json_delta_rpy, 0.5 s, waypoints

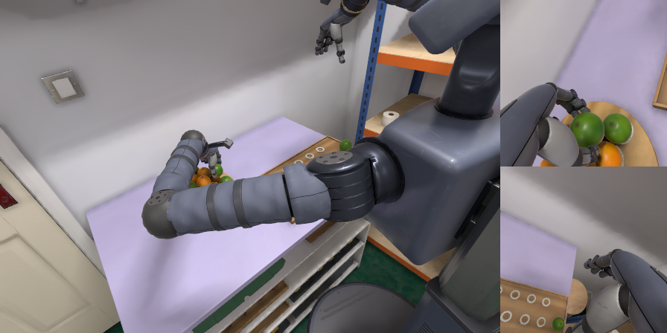R 500 -60 453, 0 0 -100, 100 0 0, 96, tips 15 -12 123, 21 106 124, 4 106 125, -13 107 122, -28 104 102. L 578 358 110, 0 0 -100, -91 42 0, 42, tips 14 -19 124, 23 -76 125, 6 -76 125, -10 -43 56, -22 -41 51. Base. Camera -197 464 706, 75 -23 -62, -38 -92 -11

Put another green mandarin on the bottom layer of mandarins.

{"right": {"position": {"x": 0.1, "y": 0.1, "z": 0.0}}, "left": {"position": {"x": 0.4, "y": 4.6, "z": -23.8}, "rotation": {"roll": 0.0, "pitch": -0.1, "yaw": 0.0}, "grip": 0.45, "thumb": {"thumb_x": 0.0, "thumb_y": 1.8, "thumb_z": 0.1}, "index": {"index_x": 0.3, "index_y": -1.7, "index_z": 0.0}, "middle": {"middle_x": 0.0, "middle_y": -1.8, "middle_z": 0.2}, "ring": {"ring_x": -0.3, "ring_y": 0.5, "ring_z": 0.1}, "little": {"little_x": 0.4, "little_y": 0.0, "little_z": 0.0}}}
